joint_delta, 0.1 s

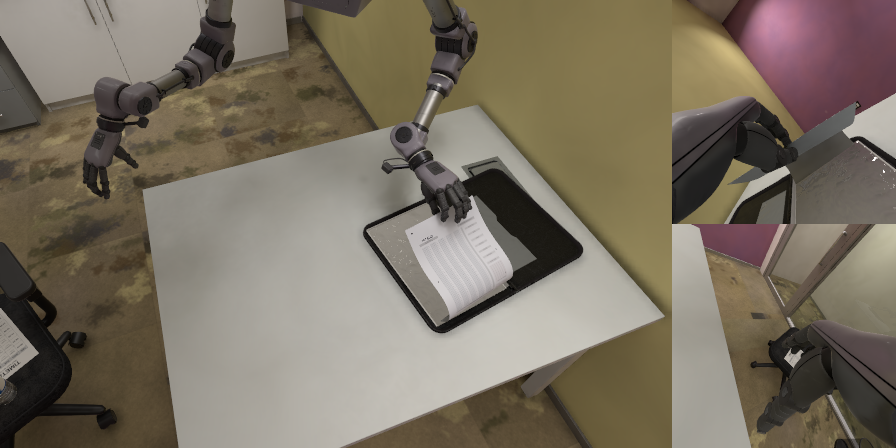R joints 5 15 98 14 -65 2, 512 -355 934, 0 0 -100, 100 0 0, 96, tips 15 -12 123, 26 105 124, 5 106 125, -16 106 122, -40 102 103. L joints -43 14 101 -81 -57 119, 238 453 933, 34 52 -79, -43 -66 -62, 15, tips 22 -41 124, 21 -54 121, 5 -87 125, -14 -87 122, -36 -87 109. Torso joints 600. Base. Camera 975 543 1811, -54 -29 -79, -46 89 -1

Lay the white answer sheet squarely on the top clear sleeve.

R500500500500500500500 L498453459455527535485t500497499i500504498m500500500r500500500l500500500 B500500500
